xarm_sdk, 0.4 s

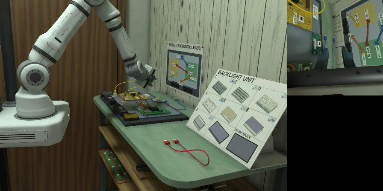R 596 312 158, 53 74 -41, 52 10 85, 31. Base. Camera 330 -1092 426, 15 96 -24, 99 -15 2
arm.set_servo_cartesian([595.7, 312.1, 157.9, 116.0, -19.0, 135.2])
arm.set_gripper_position(238)
base.move(0.0, 0.0, 0.0)

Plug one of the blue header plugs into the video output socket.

arm.set_servo_cartesian([625.6, 340.4, 153.0, 113.5, 4.6, 164.2])
